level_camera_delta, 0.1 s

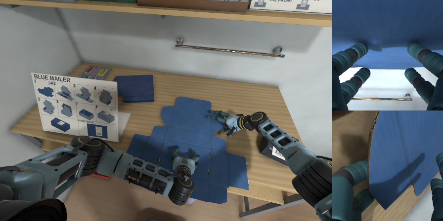R 277 644 471, -49 71 51, -64 -69 35, 58, tips 19 -8 131, 19 66 131, -19 67 131, -19 -8 131. L 87 635 290, 19 60 78, -97 0 24, 46, tips 19 31 131, 19 -31 131, -19 -31 131, -19 31 131. Base. Camera 1497, 0 75 66, 100 0 0

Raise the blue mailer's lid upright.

R497478497513478488501t500500499i500501500m500500500r500500499 L499505500500500500501t500500500i500500500m500499500r500500500 B500500500
